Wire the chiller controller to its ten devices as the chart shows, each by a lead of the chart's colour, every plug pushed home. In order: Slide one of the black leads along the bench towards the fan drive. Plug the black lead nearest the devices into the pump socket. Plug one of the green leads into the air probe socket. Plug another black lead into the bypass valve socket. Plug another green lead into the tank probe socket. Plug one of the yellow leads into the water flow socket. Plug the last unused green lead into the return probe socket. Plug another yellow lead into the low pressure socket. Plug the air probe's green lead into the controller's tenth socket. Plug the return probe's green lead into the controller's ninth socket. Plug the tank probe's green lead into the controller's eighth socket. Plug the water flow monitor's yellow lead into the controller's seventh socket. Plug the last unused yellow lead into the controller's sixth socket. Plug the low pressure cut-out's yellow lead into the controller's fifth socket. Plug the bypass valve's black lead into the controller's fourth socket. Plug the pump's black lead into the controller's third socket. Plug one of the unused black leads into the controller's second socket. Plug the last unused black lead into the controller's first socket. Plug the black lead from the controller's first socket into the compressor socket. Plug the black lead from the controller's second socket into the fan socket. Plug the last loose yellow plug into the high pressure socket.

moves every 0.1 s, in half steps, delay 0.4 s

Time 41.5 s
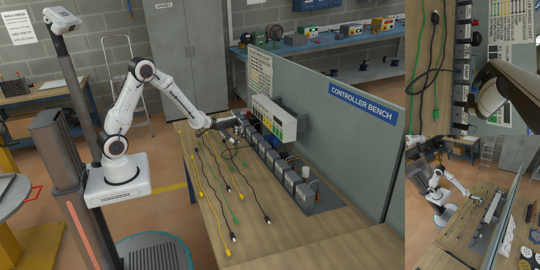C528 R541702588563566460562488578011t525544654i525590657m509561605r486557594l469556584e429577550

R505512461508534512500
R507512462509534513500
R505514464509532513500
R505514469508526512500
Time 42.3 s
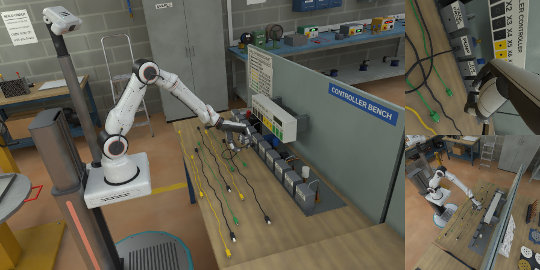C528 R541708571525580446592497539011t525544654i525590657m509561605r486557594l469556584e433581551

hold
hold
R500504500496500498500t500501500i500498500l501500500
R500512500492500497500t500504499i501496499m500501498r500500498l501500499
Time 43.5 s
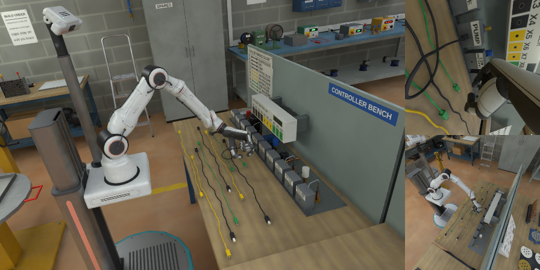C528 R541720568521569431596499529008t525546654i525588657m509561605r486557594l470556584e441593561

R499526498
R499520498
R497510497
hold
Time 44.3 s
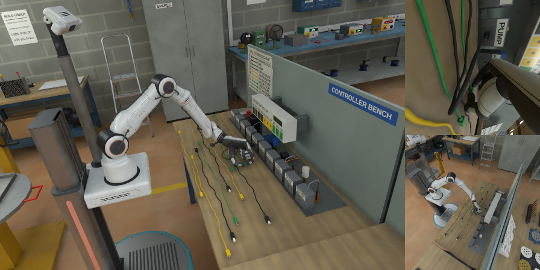C528 R541731568523562425596499529008t525545655i525588657m509561605r486557594l470556584e446603567

R499504498
Rt500505500i500495500
Ri500495500
Ri500494500
Rt501503500i501494499
Ri501494499
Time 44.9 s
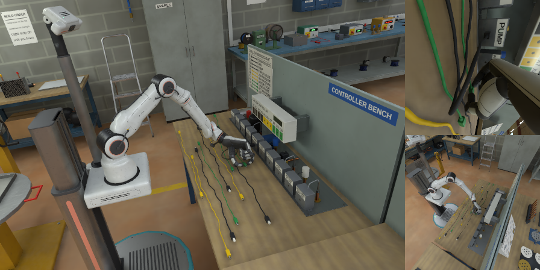C528 R541731568523562425596499529007t524546655i525587657m509561605r486557594l470556584e446604567

Rt500498500i500498499
Rt501505497i501492496m500500498r500500498l501500499
Rt502513493i503486492m500500495r500500496l501500496
R496502495t503519490i504481489r500500496
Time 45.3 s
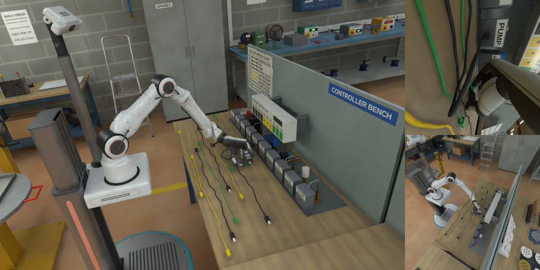C528 R542731568523562425596499529001t524550655i525583657m509561605r486557594l470556584e446604567

Rm500500495r500500496l501501496
Rt502518492i503481490m500500495r500500496l501501496
Rr500500496
Ri502481489m500500496r500501496l500501497
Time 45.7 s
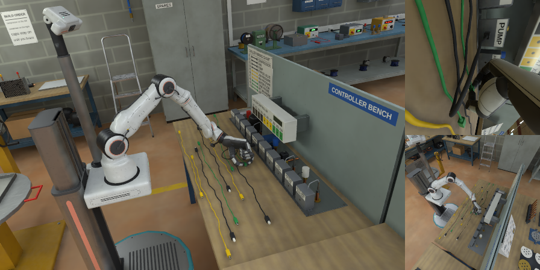C528 R542731568523562425596499529000t525552653i526582656m509561601r486557591l470556581e446604567

R496508498m500500496r500501496l500501497
hold
Rt504518491m500501496r499501496l500501497
hold
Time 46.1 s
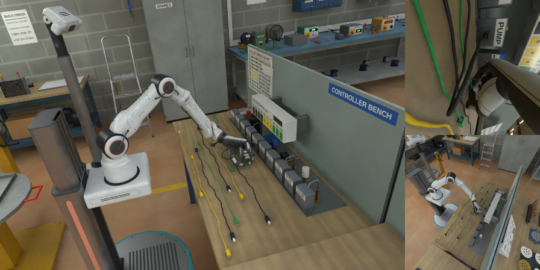C528 R542730568523562425596499529000t524552653i528581657m509562596r486557586l470557577e446603567

hold
R497490497m500502498r500502498l500501499
R498480494498498501500
R496468490496492498500t503516492i503483490
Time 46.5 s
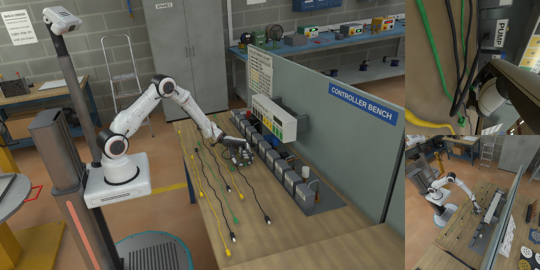C528 R541731568523562425596499529000t524552654i526581656m509562591r486558581l469559573e446604567

R495462486493486495500t503512494i503487493m500500499r499502498l500500499
R494464481491478492500t502508497i502491496m500500498l500501498
R493470474491472492500t502507497m500500499l500500499
R492476467491466492500t502509496i501489495r500501500
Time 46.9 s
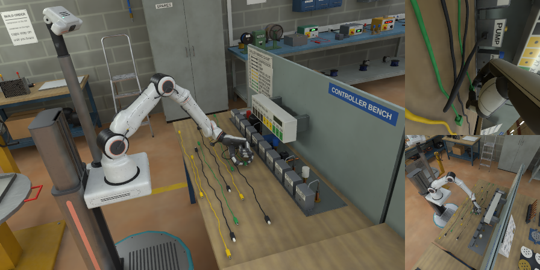C528 R541727568525561425595499532000t524552654i526581656m509564589r486560580l469560572e445600566

R493480464492464494500t502511495i502487493m500500501l501499501
R493482464496466495500t502514494i502486492
R494480463500468494500t502516493i503484491
R493480461505470496500t503518491i504482489
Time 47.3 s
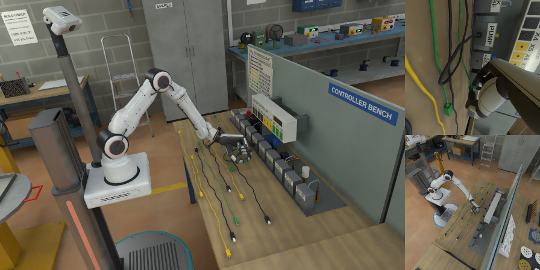C528 R541720563544553428586497551000t525552654i526581657m509564587r485561578l468560571e442593560

R494480460506470498500i504481489
R497480463507472499500t503518491
R498482464508472501500
R501484467510472502500
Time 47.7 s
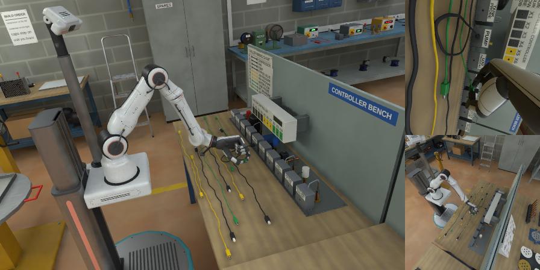C528 R541716556563550441571495570000t525552654i526581657m509564588r486562579l468559572e441586550

R505486469510474502500
R508488472510474502500
R510490475510472502500
R514492480508470503500
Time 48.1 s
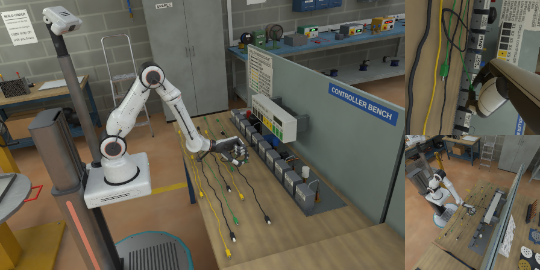C528 R541712550574553458554491584000t525552654i526581657m509564588r486562579l468559572e440581537

R517494483505470503500
R519498486503468503500
R522500489501466504500
R525502492498466504500
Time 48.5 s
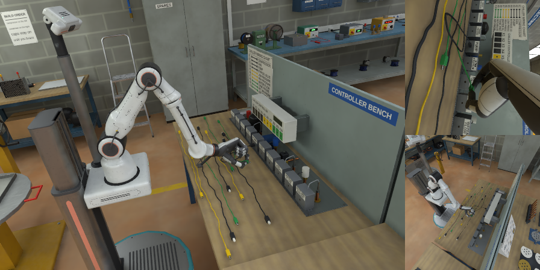C528 R543710546580556477536486592000t525552654i526581657m509564588r486562579l468559572e441580525

R524502495495464504500
R526506499491464505500
R527506500490466504500
R523506502490472504500
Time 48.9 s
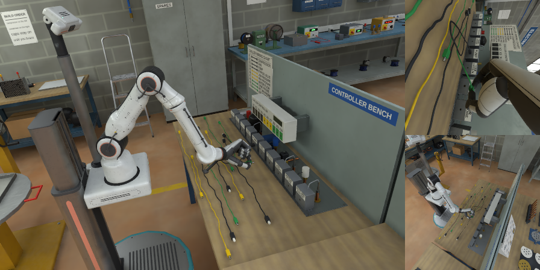C528 R548711545582558497513487598000t525552654i526581657m509564588r486562579l468559572e444583517

R517504501489478502500
R511502501491484502500
R508502501496490501500
R503500500497494500500
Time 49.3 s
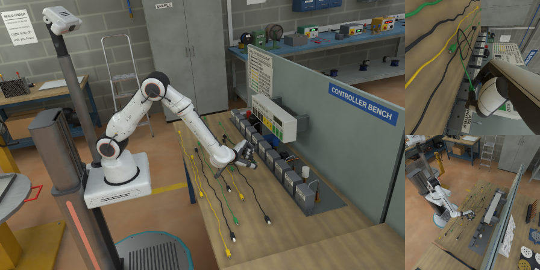C528 R553713546579560512488495599000t525552654i526581657m509564588r486562579l468559572e449588513

Rt502517492i503482490
Rt502512494i503486493m500500499r500500499l500501499
Rt501508496i502491495r500501498
Rt501507496r500500499
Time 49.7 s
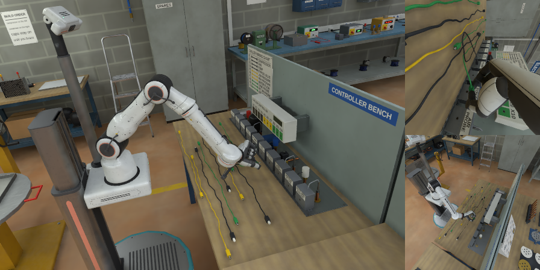C528 R555714547577562517479500598000t525552654i526581657m509564588r486562579l468559572e451590513

Rm500500501l501500501
R498498501t501508497r500500501l501499501
hold
R498498501
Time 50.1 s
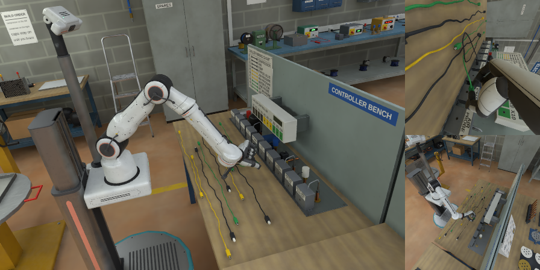C528 R555714547577562517479500598000t525552654i526581657m509564588r486562578l468560571e451590513

hold
hold
hold
hold
hold
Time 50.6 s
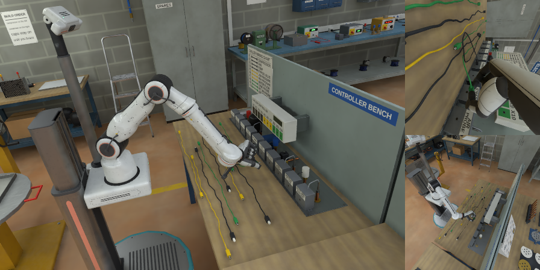C528 R555714547577562517479500598000t525551654i526581656m509564589r486562579l468559572e451590513

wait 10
R503502495
R511508485
R525518470
R535528458
R543532452
R544532453
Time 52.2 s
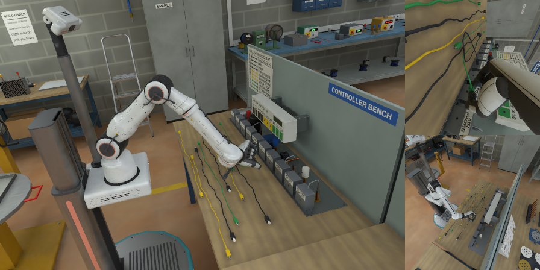C528 R556714546577562516479500598000t525551654i526581656m509564589r486562579l468559572e452591512

R538524464
R530514482t502510496i502490495
R526504493t502512495i502488494
R524502497t502510496i502490495
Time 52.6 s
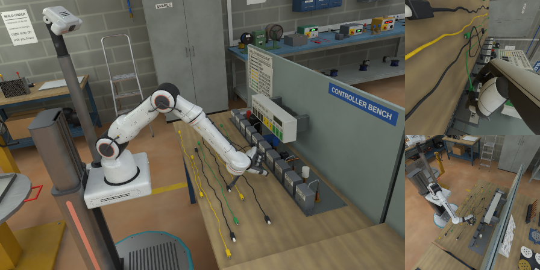C528 R564721537577562517479500598000t525551654i526581656m509564589r486562579l468559572e457598508

R517500501t501508497i501492496
R511498504
R507496502
R506496500
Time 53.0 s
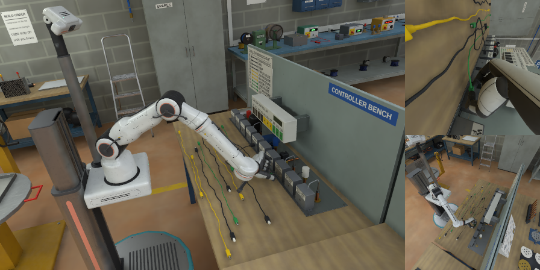C528 R572724533577562517479500598000t525551654i526581657m509564589r486562579l468559572e462606506

R504498502
R503498503
R503498500
R503498500
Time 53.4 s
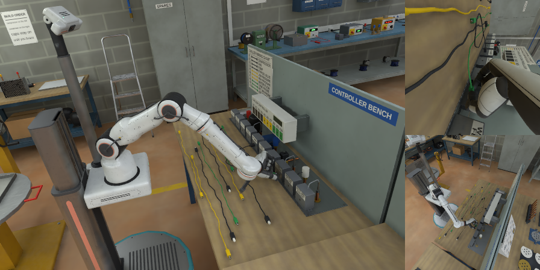C528 R574724534577562517479500598000t525551654i526581657m509564589r486562579l468559572e462607506

hold
hold
hold
hold
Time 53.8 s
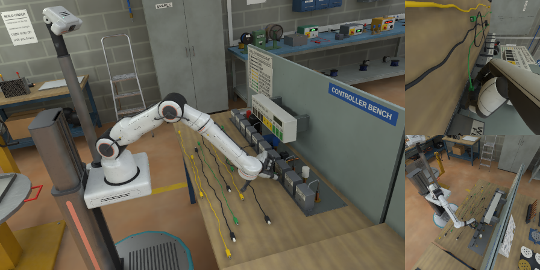C528 R575724534577562516479500598000t525551654i526581657m509564589r486562579l468559572e463608506

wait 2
R501498502
R507498502
R508500501
R510500502t501509496i502491495
R513500502t501511495i502489494
R513500502t501513494i502487493
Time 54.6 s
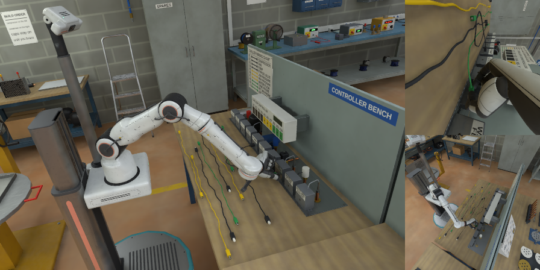C528 R576724534577562517479500598000t525551654i526581657m509564589r486562579l468559572e463609506

R514498504t502515494i503485493
R515498502t501517493i503483492
Rt502519491i504482490
hold
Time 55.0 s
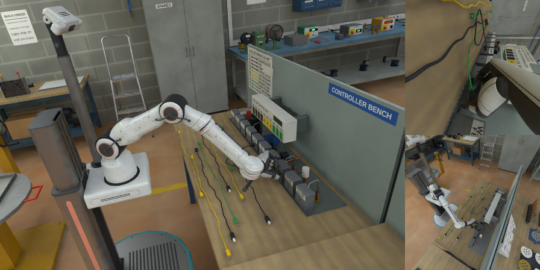C528 R577724534577562517479500598000t525551653i526581656m509564589r486562579l468559572e464610506

hold
Ri496482490
hold
hold
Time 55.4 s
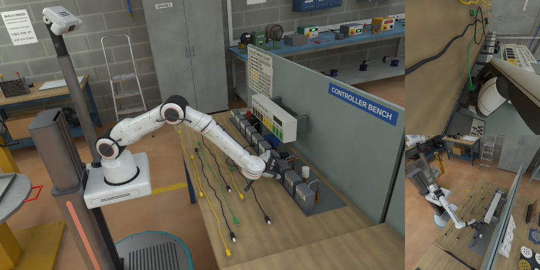C528 R579724535577562517479500598000t526552654i531580656m509564589r486562579l468559572e464611507

R500500500
R498498501t501514493i494483490
Rt500505498i497494497
Rt500500499i499501500
R499498498t500500499
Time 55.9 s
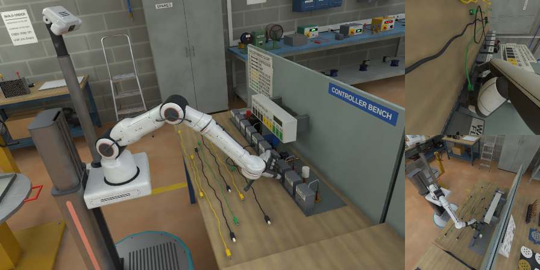C528 R579724535577561516480500598000t526552654i535580656m509564589r486562579l468559572e464610507

Rt500499500i500503500
R500498500t500498500i500502500
Rt500498501i498504500m500499505r500498503l501498503
Rt499497501i496504500m500498507r500497506l501498505
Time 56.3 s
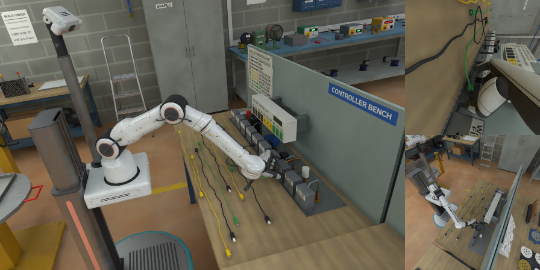C528 R579724535577562516479500598001t526550654i536580656m509564589r486562579l468559572e464610507

R497498500i497503500l501498505
R490500498i497501500l500499502
R480500496l500500501
R469502495500500503500t499501500i497500500m500500504r500500503l501500502
